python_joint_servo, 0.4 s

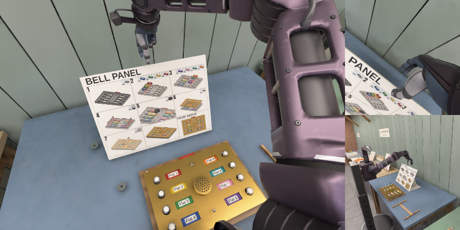R joints 121 28 -119 77 98 -64 49, 608 -124 288, -14 0 -99, 99 -4 -14, 45, tips 12 11 105, 20 68 105, 5 68 105, -8 34 56, -18 32 50. Torso joints 695. Base. Camera 124 -30 563, 61 -24 -76, -36 -93 0
arm.servo_j([2.116, 0.485, -2.082, 1.352, 1.707, -1.115, 0.860])
arm.gripper.move(0.045)
arm.move_thumb(0.012, 0.011, 0.105)
arm.move_index(0.020, 0.068, 0.105)
arm.move_middle(0.005, 0.068, 0.105)
arm.move_ring(-0.008, 0.034, 0.056)
arm.move_little(-0.018, 0.032, 0.050)
torso.move(0.695)
base.move(0.000, 0.000, 0.000)

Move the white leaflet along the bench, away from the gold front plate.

arm.servo_j([2.115, 0.502, -2.092, 1.394, 1.684, -1.101, 0.894])
arm.move_thumb(0.012, 0.010, 0.105)
arm.move_ring(-0.008, 0.033, 0.056)
arm.move_little(-0.017, 0.033, 0.049)
